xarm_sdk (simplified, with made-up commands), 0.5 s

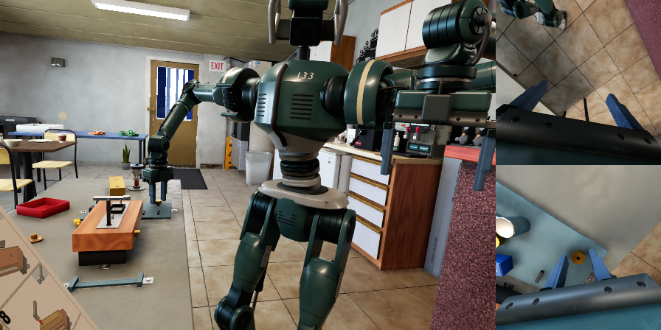R 184 -474 32, 0 0 -100, -99 -12 0, 40. L 327 392 302, 0 0 -100, 0 100 0, 110. Base. Camera 843 443 373, -78 -60 -17, -61 79 7
right.set_servo_cartesian([184.0, -473.6, 32.3, 179.9, 0.0, -83.0])
right.set_gripper_position(313)
left.set_servo_cartesian([327.4, 391.9, 301.5, 180.0, 0.0, 179.9])
left.set_gripper_position(850)
base.move(0.0, 0.0, 0.0)

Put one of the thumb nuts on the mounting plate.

right.set_servo_cartesian([184.2, -473.7, 25.9, 179.9, 0.0, -83.0])
right.set_gripper_position(4)
base.move(-0.1, 0.1, 0.0)
